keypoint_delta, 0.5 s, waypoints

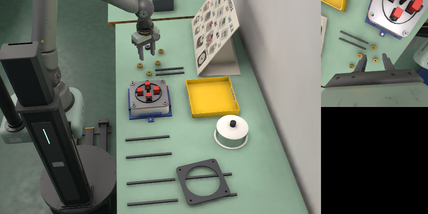R -84 990 1210, 0 100 0, -82 0 -57, 46. Base. Camera 1912, -2 74 68, 100 3 0

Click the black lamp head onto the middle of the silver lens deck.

R493531678476500521522500479
